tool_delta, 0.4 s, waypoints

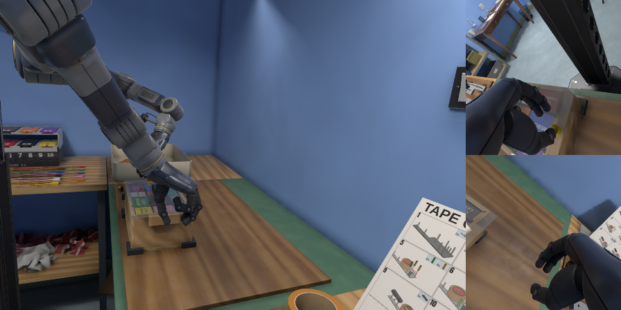R -104 297 646, 0 100 -1, 92 0 38, 24, tips 15 27 124, 24 66 125, 6 66 125, -10 40 66, -21 39 60. L -264 306 1015, 1 100 0, 39 0 92, 26, tips 15 -28 124, 23 -69 125, 6 -69 125, -10 -41 66, -21 -39 59. Base. Camera 462, 2 22 98, 100 -8 0

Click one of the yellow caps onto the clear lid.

R500500500500500500499t500500500i500499500m500499500r500500500l500500499 L502510515500500500494t501495499i500502500m500503500r500501500l500500500 B500500500
